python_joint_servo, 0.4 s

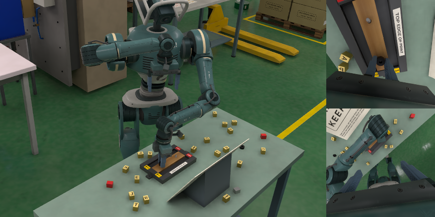R joints 112 26 -83 110 -66 98 -93, 349 -51 369, 0 0 -100, 0 -100 0, 110. L joints 57 -3 -73 65 53 -91 155, 461 -71 43, -1 -1 -100, 100 4 -1, 22. Torso joints 492. Base. Camera 1758 -499 1163, -81 26 -52, 27 96 6
right.servo_j([1.957, 0.450, -1.456, 1.920, -1.143, 1.707, -1.620])
right.gripper.move(0.110)
left.servo_j([1.000, -0.058, -1.277, 1.140, 0.931, -1.589, 2.710])
left.gripper.move(0.022)
torso.move(0.492)
base.move(0.000, 0.000, 0.000)

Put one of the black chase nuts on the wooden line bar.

left.servo_j([0.993, -0.059, -1.280, 1.137, 0.923, -1.581, 2.710])
left.gripper.move(0.014)
